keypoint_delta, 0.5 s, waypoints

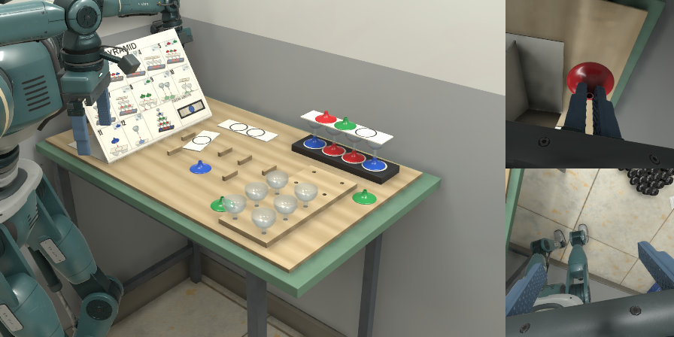R -282 450 972, 0 100 0, -8 0 -100, 110. L -250 677 1984, 16 98 -15, 69 -1 72, 9. Base. Camera 807, -1 48 88, 100 1 0

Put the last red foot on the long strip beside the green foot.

R500501500500500500500500500 L530390491497500495503500501 B500500500
